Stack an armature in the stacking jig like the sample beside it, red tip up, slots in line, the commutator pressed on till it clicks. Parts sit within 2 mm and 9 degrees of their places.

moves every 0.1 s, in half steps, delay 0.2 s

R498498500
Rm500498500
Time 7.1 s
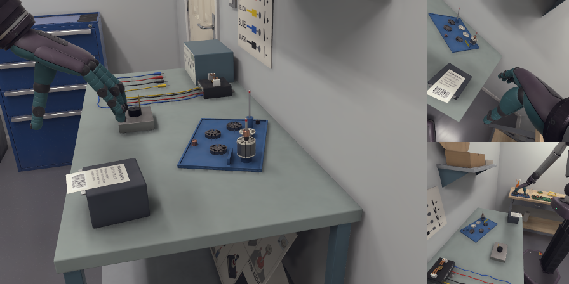C525 R449558394500600500595500532096t515488623i521606624m504606625r487607622l472604602e382436412

Ri498500500m500481499r500489501l500498501
Ri496500500m500456485r500458494l502476507
R498500498i495500500m502445462r502437467l506446496
Rm502459456r503450448l507439468
Ri498500500m502483469l505462455
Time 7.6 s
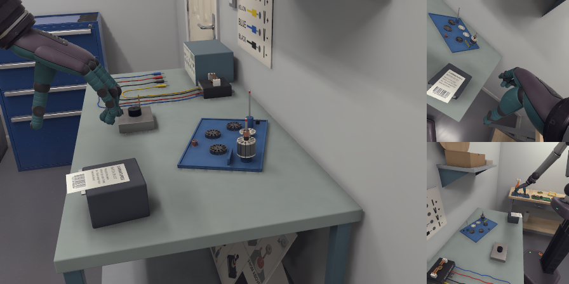C525 R449558394500600500595500532086t515488623i518605624m504572617r487576620l473589608e382435412

Rl501489465
Rm500499494l500500486
Rm500500496r500500495l501500495
Rl501501496 B502504500
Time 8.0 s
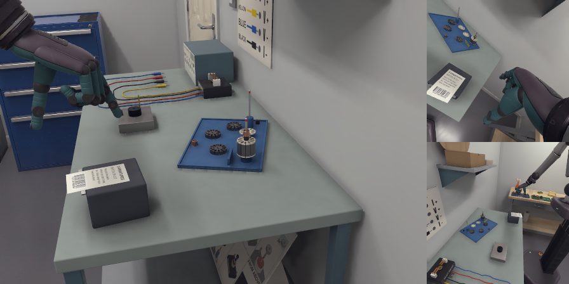C525 R449558394500600500595500532072t515488623i515605624m506544578r490540571l478538564e382436412

Rr500501497l500501497 B506516500
B511531500
B516545500
B519552500
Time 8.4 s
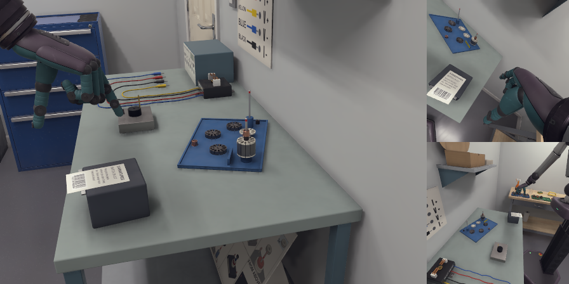C525 R449558395500600500595500532072t515488623i515605624m506544575r490540567l479539560e383436415

B519554500
B518550501
B515541501
B510527500
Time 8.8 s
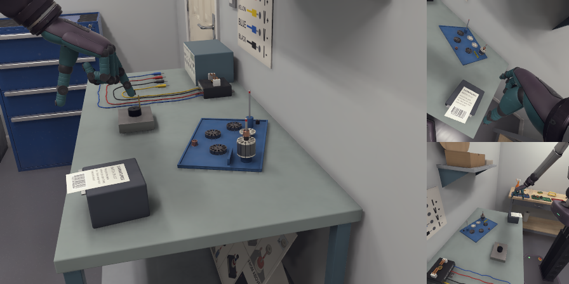C525 R450558421500600500595500532072t515488623i515605624m506544575r490541566l479539559e383435436

B504512500
hold
hold
hold
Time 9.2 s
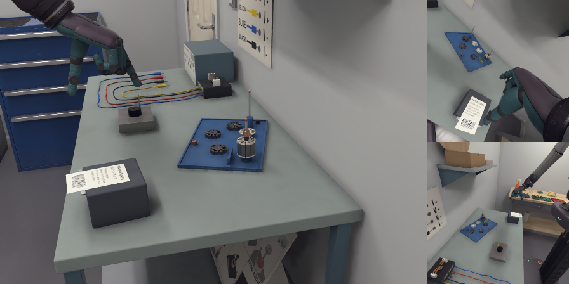C525 R450558432500600500595500532072t515488623i515606624m506544575r490541566l479539559e383436449

hold
hold
hold
hold
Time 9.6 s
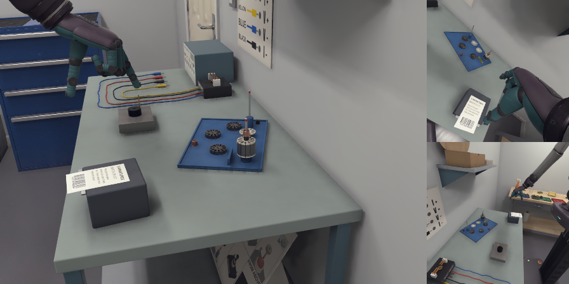C525 R450558431500600500595500532072t515488623i515606624m506544575r490541566l479539559e383436449

hold
R498502498
R498512500e500514500
R498528500e500530500
R498548500e502546500
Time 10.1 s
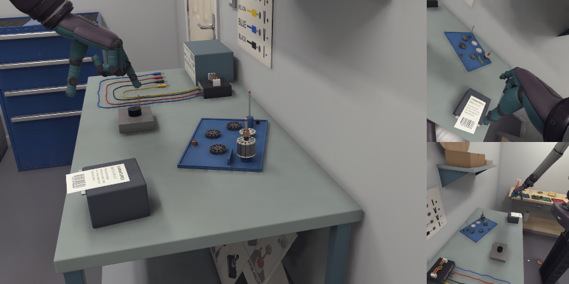C525 R450558431500600500595500532072t515488623i515605624m506544575r490541566l479539559e383436449

R498562500e508558497
R498566498e508560497
R498564498e506560498
R498558498e502558500
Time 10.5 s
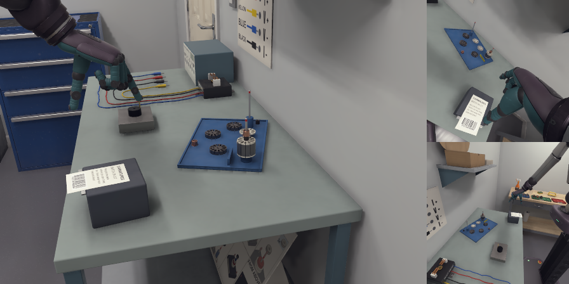C525 R450565431500600500595500532072t515488623i515605624m506544575r490541566l479539559e384442449

R498556500e502556500
R498554500e500554500
R498554500e500554500
R498552498e498554500
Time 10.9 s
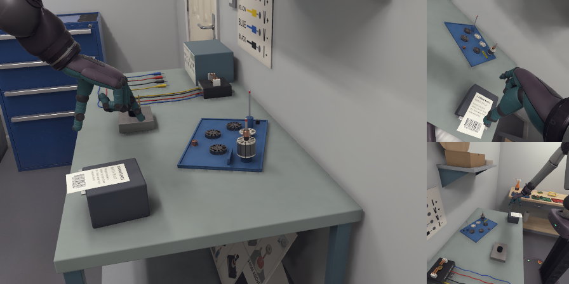C525 R450576431500600500595500532072t515488623i515605624m506544575r490541566l479539559e385451449

R498550498e496554502
R498546498e492552503
R498534500e486544503
hold
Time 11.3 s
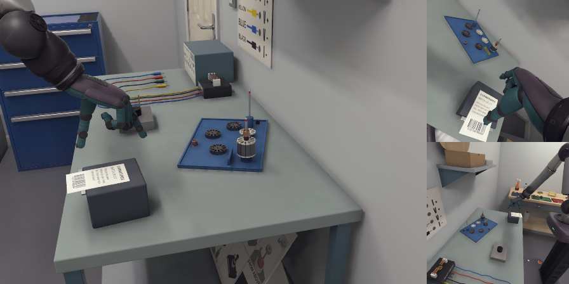C525 R450585431500600500595500532072t515488623i515605624m506544575r490541566l479539559e385460449

hold
hold
hold
hold
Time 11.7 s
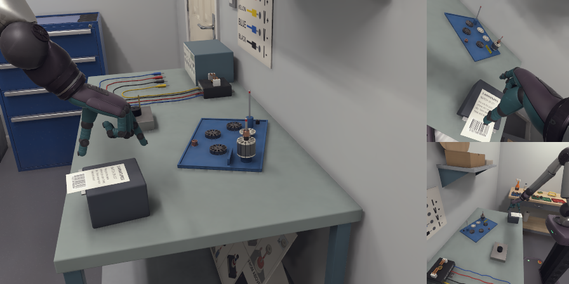C525 R450588431500600500595500532072t515488623i515605624m506544575r490541566l479539559e383465449

Re497498486
Re490496475
R498500498e485496467
Re485496465
R500500500t500506502i500494502e487498469
R507500509500504500500t500512501i500489501e494498480
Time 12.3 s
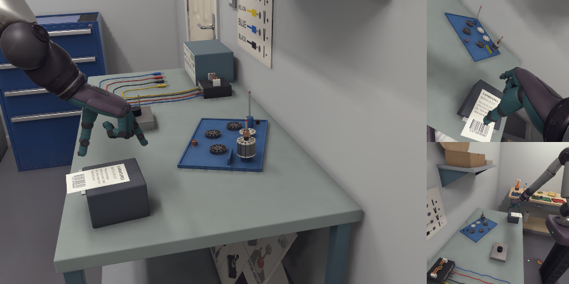C525 R450588431500600500595500532072t515488623i515605624m506544575r490541566l479539559e382465446

R518500523502506500500i500488501e501502494
R534502541504512500500t500511500i500489500
R547504560504516500500t500511500i500488500
R563506579506520499500t500512500i500488500
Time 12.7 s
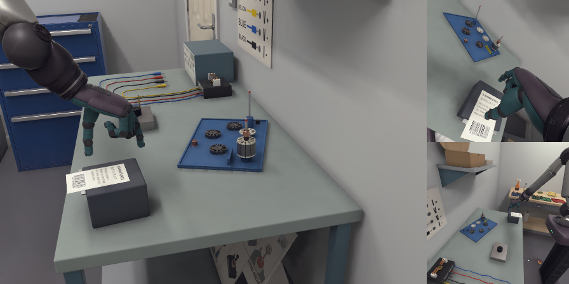C525 R451588432500600500595500530056t515498625i515594626m506544575r490541566l479539559e381465442

R576506594506524499500t500512500i500489500
R583508601506528499500t500511500i500488500
R587508605506528498500t500510500i500488500
R587508607506530498500t500509500i500488500
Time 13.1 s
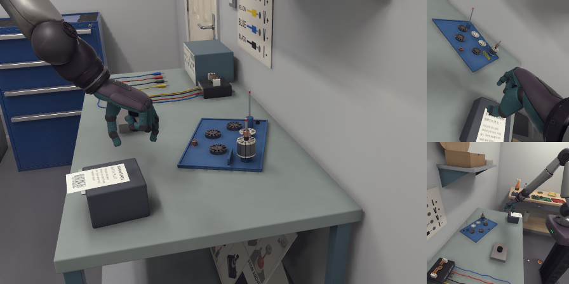C525 R460589443500600503598500521035t515512625i515580626m506544575r490541566l479539559e385466445

R587506607508530497500t500509500i500494500
R587504607508530499500
R587504607508528499500t501511497i501486496m500500498r500500498l500500499
R589504607508528499500t500504500i500497500m500500499r500500499l501500500
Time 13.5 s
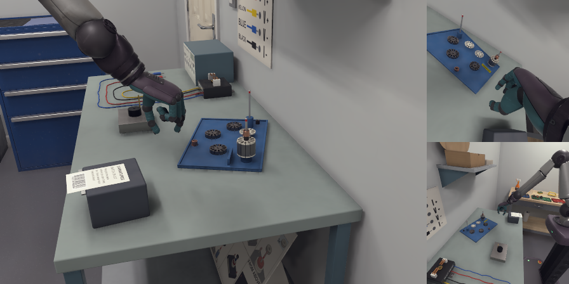C525 R475591461501600506600499504017t515523625i516567626m506544575r490541566l479539559e393471451

R589506607508528497500t501513496i502487496m500500499r500500499l500500499e562550543
R589506607508528497500t502526490i504477489m500500497r500500497l500501498
R587506607508530497500t499497501i499505501m500500501r500500501l500500501
R587506607508530497500
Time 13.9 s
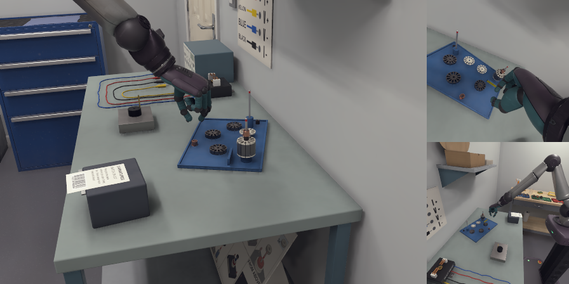C525 R490593478502599511599499488004t516533623i516559624m506544573r490540565l479539559e403477454

R585508607506530498500
R583508603506526498500
R578508596506524499500
R567506583
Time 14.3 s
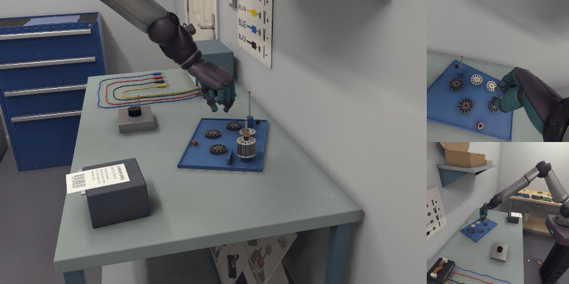C525 R504594496505599514596499472007t515531624i516562625m506544574r490540566l479539560e412488463

R556504570
R540502551
R529500534e521542514
R516500519e513526507
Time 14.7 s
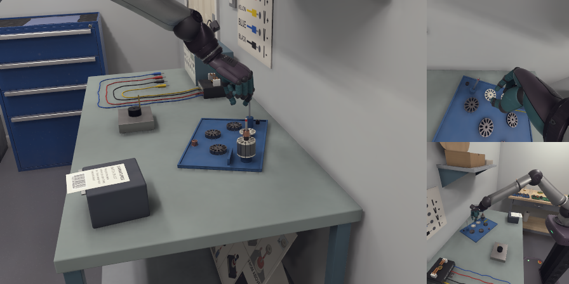C525 R516595510506599516593500462009t515530624i516563625m506544574r490540566l479539560e420500471

Re508514501
hold
hold
hold
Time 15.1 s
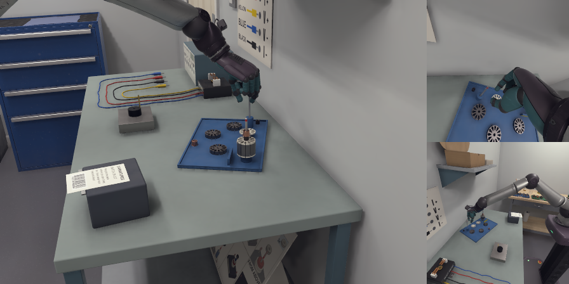C525 R520596515507599516593500462009t515530624i516563625m506544574r490540566l479539560e422505473

hold
hold
R498496496
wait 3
R498500498
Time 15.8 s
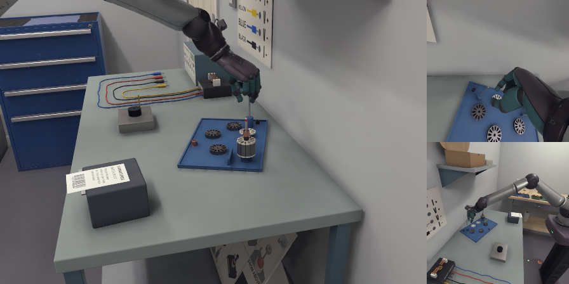C525 R520596515507599516593500462009t515530624i516563625m506544574r490540566l479539560e422505473

R502510504
R507520509
R513530517
R514532523
R514528523
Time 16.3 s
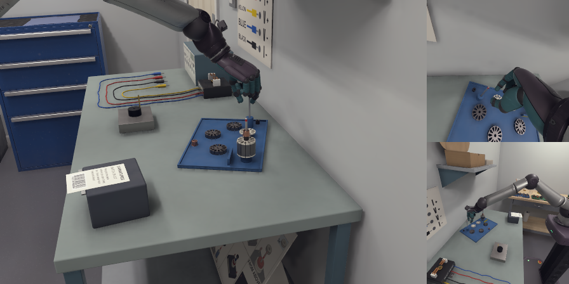C525 R520596515507599516593500462009t515530624i516563625m506544574r490540566l479539560e423506473

R510520521
R507510513
hold
R500500502
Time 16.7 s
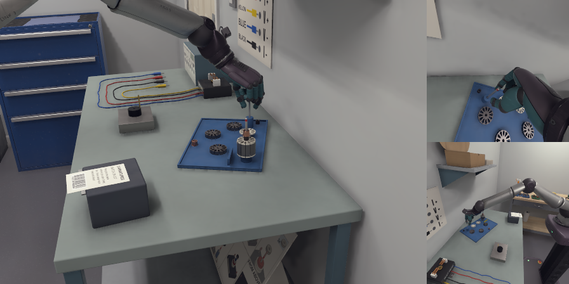C525 R523601519507599516593500462009t515530624i516563625m506544574r490540566l479539560e425512476

Rt500505500i500496500
hold
Rt500505500i500496500
Rt500505500i500496500
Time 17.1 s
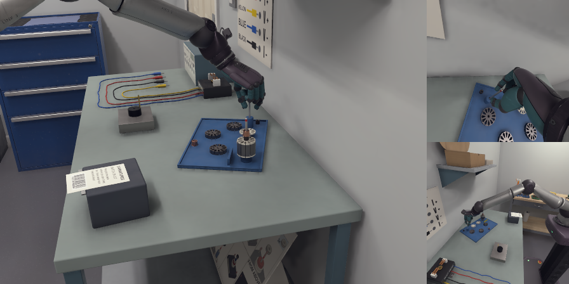C525 R524602521507599516593500462008t515530624i516563625m506544574r490540566l479539560e425514477

Rt500504500i500496500
Rt500505500i500496500
Rt500499500i500495500
Ri500495500
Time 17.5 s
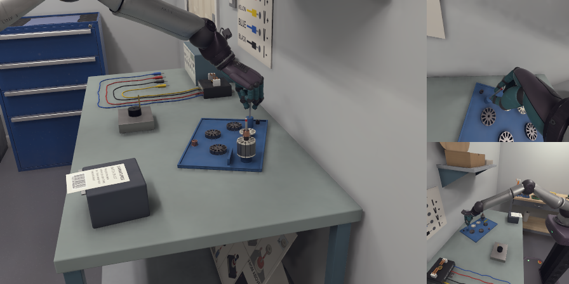C525 R524602521507599516593500462000t515536625i516557625m506544574r490540566l479539560e425514477

Rt500503499i500497500
Rt501508498i501497498m500500498r500500498l500500498
Rm500500497r500500497
Rt501508498i501496498m500500497l501500497
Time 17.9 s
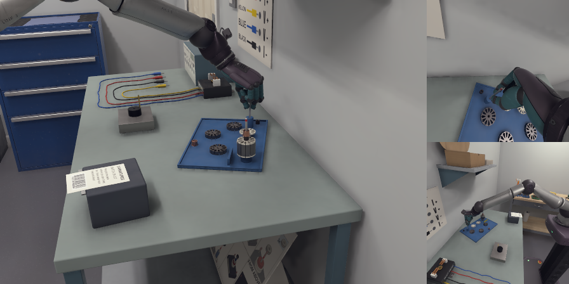C525 R524602521507599516593500462000t515535625i516553626m506544574r490540566l479539560e425514477

Rt500507499m500500497r500500497
Rm500500497l500501498
Rt501506499r500501498
R500490498
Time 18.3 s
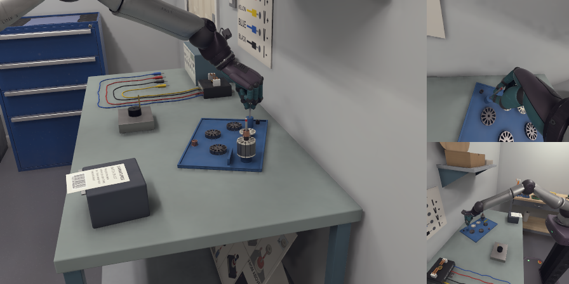C525 R523602521507599516593500462000t515538625i517553625m506544571r490540563l479539557e425514477

R500476498
R500454498
R498428498
R490410499
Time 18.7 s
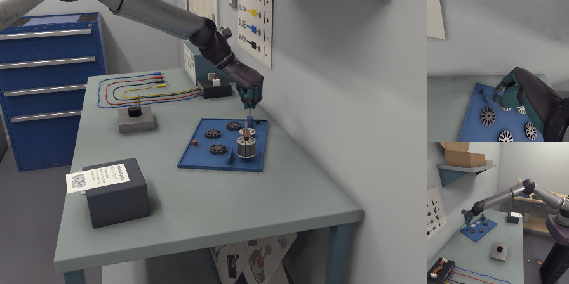C525 R524602521507599516593500462000t514538625i517553625m506544569r490541561l478540556e425513477

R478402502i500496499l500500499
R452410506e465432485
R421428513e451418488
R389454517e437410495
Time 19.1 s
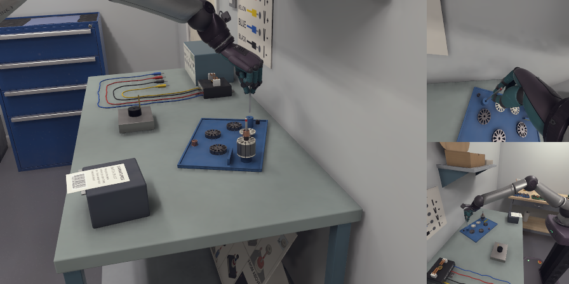C525 R523589521507598516593499462000t515538625i516554626m506544569r490541561l478540555e422506476

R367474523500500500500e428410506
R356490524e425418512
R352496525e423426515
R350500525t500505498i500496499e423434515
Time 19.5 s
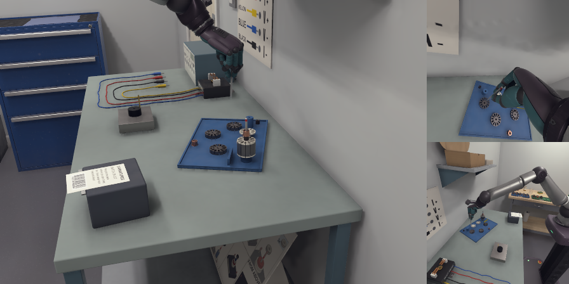C525 R511580523507598516593499462000t515538625i516554626m506544569r490541561l478540555e413492475

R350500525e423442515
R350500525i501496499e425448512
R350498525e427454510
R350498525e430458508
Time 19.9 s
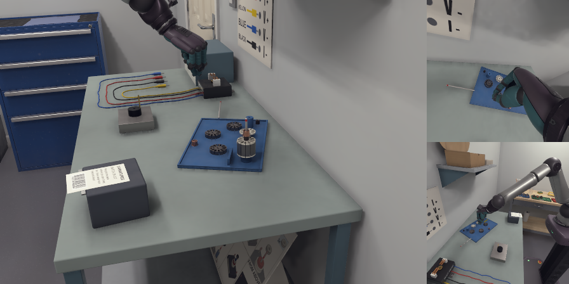C525 R484580528508598516593499462000t515541624i516552626m506544569r490541561l478540555e400480477

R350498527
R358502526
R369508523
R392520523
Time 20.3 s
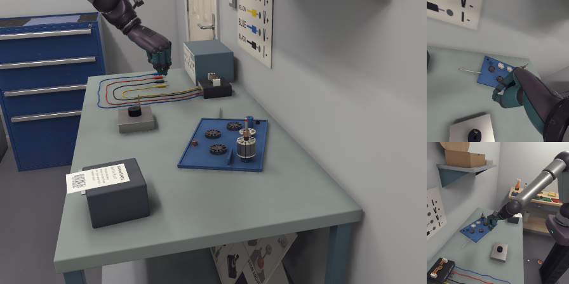C525 R460580533508598516593499462000t515541624i517552626m506544569r490541561l478540555e388473478

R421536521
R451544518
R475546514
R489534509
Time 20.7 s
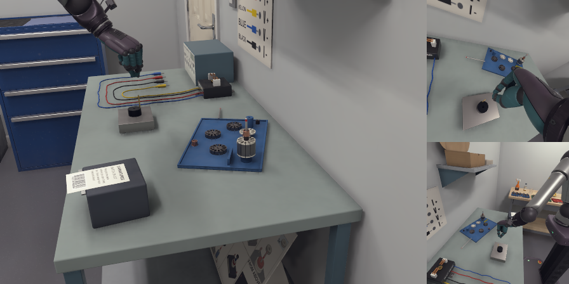C525 R443581537508598516592499462000t515541624i517552626m506544569r490541561l478540555e381470481

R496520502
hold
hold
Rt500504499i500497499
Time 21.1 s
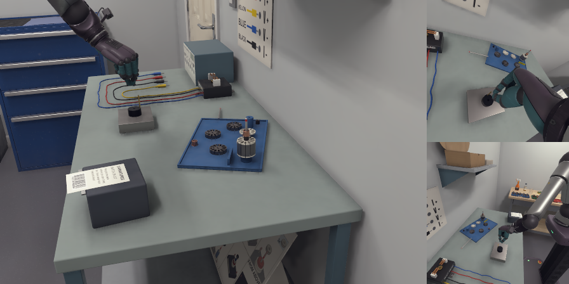C525 R438589539507598516592499462000t515541624i517552626m506544569r490541561l478540555e382473486

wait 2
Rt500498500i499505501
Rt500481503i499520503m500500501
Rt499464502i498536502m500500504r500500502l501500502
Rt501459500i498544497m500500502l501499502
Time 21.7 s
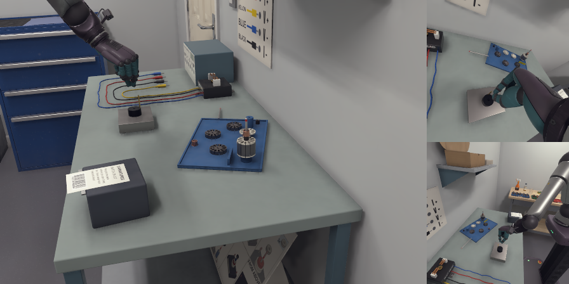C525 R438589539507598516593499462000t515540624i516553626m506544569r490541561l478540555e382473486

Rt501464496i500532496m500500502r499500503l501499503
Ri501518496m500500503
Ri501507498r500500502l500500502
hold
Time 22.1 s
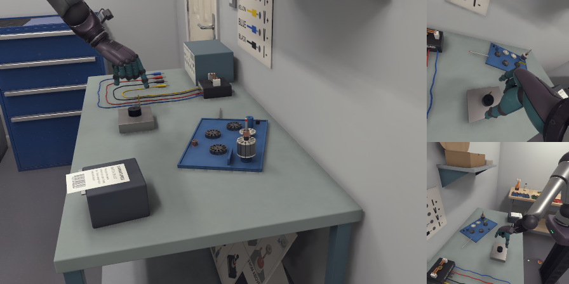C525 R438589539507598516593499462064t515494625i514602625m506544572r490541564l479539558e382473486

R500498498t500505501i500494501r500499502l500500501
R512498503498498500500t500511501i500488501r500499501l500500501
R527500510496496500500t500514501i500488501
R552502518494494501500t500512497i500492498
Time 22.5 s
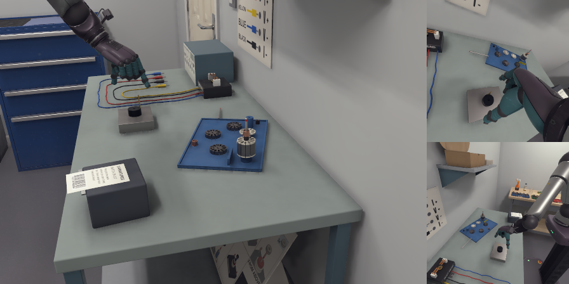C525 R438589539507598516593499462066t515491624i515599626m506544574r490541566l479539559e382473486

R572504526492490503500t500511491i500492489e547534512
R597506534490488503500t500513483i500489483e564546517
R614508543488484503500i501490485e574558520
R626508546486484503500t500511491i501490492e576570524
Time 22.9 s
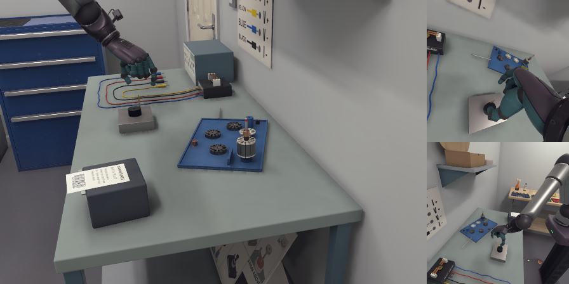C525 R447590543506599512594499466040t516509619i515584620m506544574r490540566l479539560e386476487

R631508549486482503500t501510497i502490498e576580526
R633508549486482503500t501510499i501489500e577590528
R635508549486482503500t502509499i501494499e575600530
R633512549486482503500t501506500i501494500e571614534
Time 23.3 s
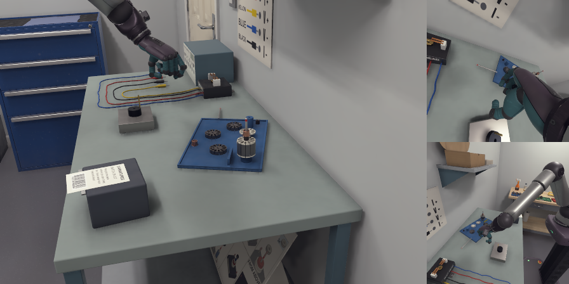C525 R467591550502600505597499475020t516522607i517571608m506544574r490540566l479539560e398486491

R628516547486482501500t501504500e565626539
R612530543486482501500t499497500i500499500
R591544532488484501500t499497499i500497499m500500498r500500498l500500498
R564562523490486501500t500502500i500499500m500499500r499500500l501500500
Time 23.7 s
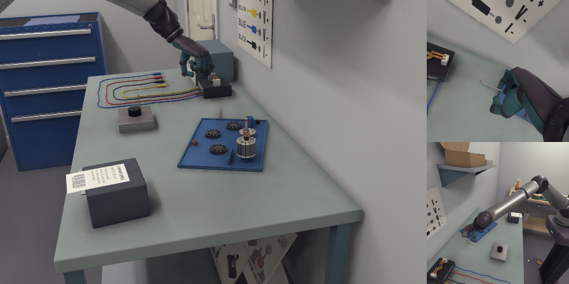C525 R486593558500600497599500483009t518530607i518564608m506544574r490540566l479539560e410503496

R543572514492490501500t500501499i500498499m500499500r499500500
R523578508t500502499i500498499m500500498r500500498l500501499
R510576503498496498500t500500499i500499500m500501500r501500500l500500501
R502564500t500502500i500498500m500501499r501500499l500500499
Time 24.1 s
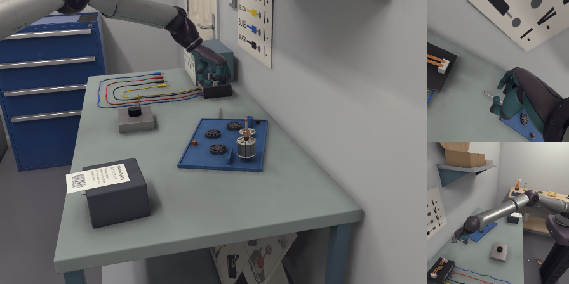C525 R499603562499599490600500492008t517529606i518562607m506543574r489540566l479539559e416523502

R500548498i500501501m500500502r500500502l500500501
hold
R498512498
hold
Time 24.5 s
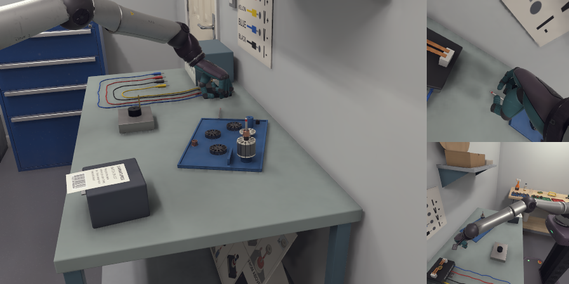C525 R500613563499599489600500493007t517531606i518561608m506544573r490540565l479539559e416532504

hold
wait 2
R503506490
R508514481
R514524473500498500500
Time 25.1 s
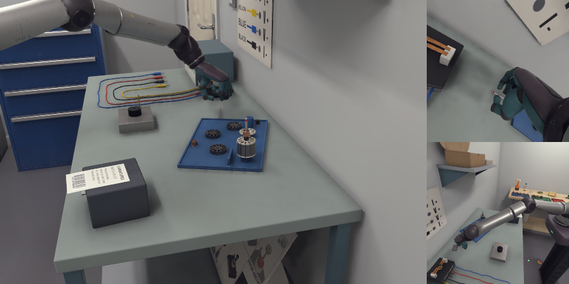C525 R500615563500599490600500493007t517531606i518562608m506543574r490540566l478539560e416533504

R516526473
R512528477
R507526485
R501524492
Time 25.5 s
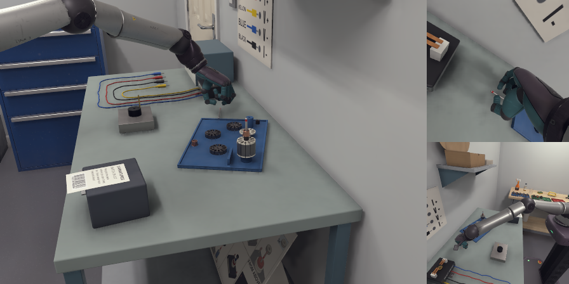C525 R502618560500599489600500494007t517531606i518562608m506543574r490540566l478539560e418535503

R498522496
R498514498
Rt500500501
Ri499501501
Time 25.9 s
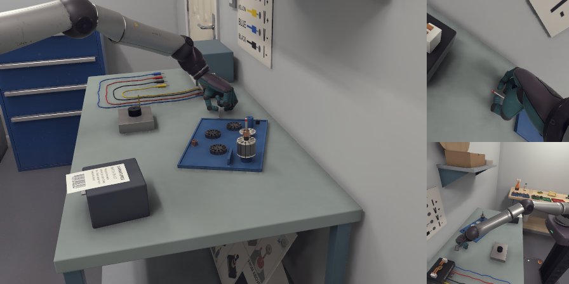C525 R504622558500599489600499494006t517531606i518562607m506543574r490540566l478539560e418537503

Ri499502501
hold
Rt501500501i499502502
Rt501505501i500497502
R496504498i500497501
R496504498i500496501
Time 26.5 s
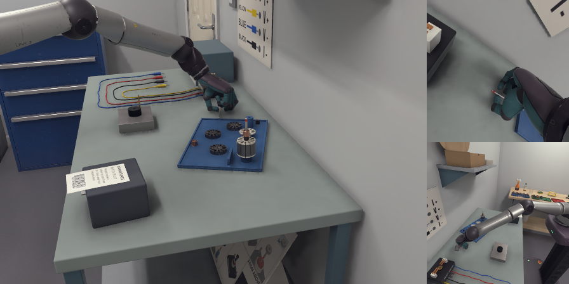C525 R504622558500599490600499494006t517532606i518562607m506543574r490540566l478539560e418538503

R494502497t500502500i500496501
Ri500496501
Rt500496500i501496501
Ri501496501
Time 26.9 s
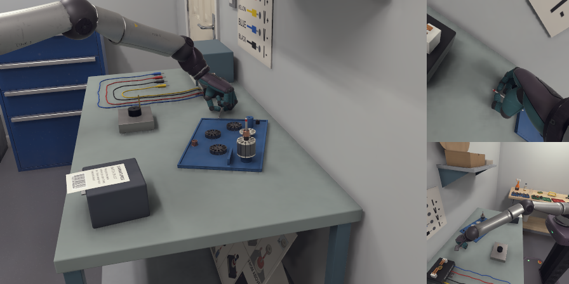C525 R504622558500599490600499494000t518537607i518558607m506543574r490540566l478539560e418538503

R494500499i500496500
Rt500501499i500500499
Rt500505498i500498498m500500498r500500498l501500498
R496500498m500500497r500500497
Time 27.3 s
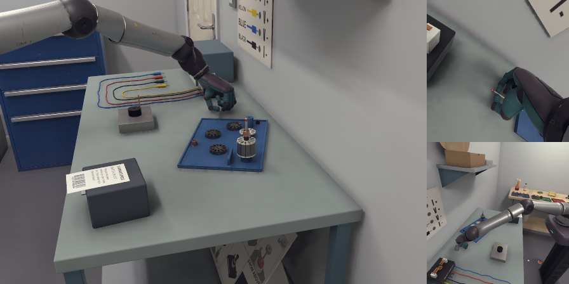C525 R504622558500599490600499494000t517534606i519554608m506543574r490540566l478539560e418537503

Rm500500497r500500497l501500497
Rt500503499i500498500m500500497r500500497
R498500498m500500497r500500497l500500498
Rm500500497r500500497l500500498
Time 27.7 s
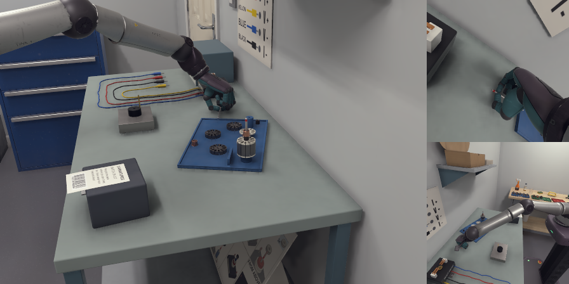C525 R503622558500599489600499494000t517536605i519553606m506543571r490540564l479539557e418537503

Ri501497499m500500497r500500497l500500498
R498502496m500500497l500501498
Rm500500497r500501498l500501498
Rt501503499m500501498
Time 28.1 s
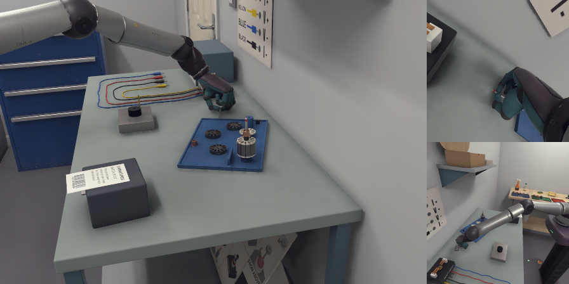C525 R503622558500599490600499494000t517537605i519552607m507544568r490540560l479540555e418537503

R498500498
Rm500501499r500501499l500501499
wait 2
R498494496
R498488496
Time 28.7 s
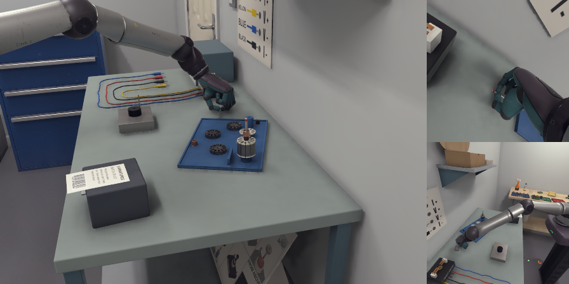C525 R503622558500599489600499494000t518537605i520552607m507545564r490542558l478541552e418537503

R498482496
R498478496
R498476496
R498478498
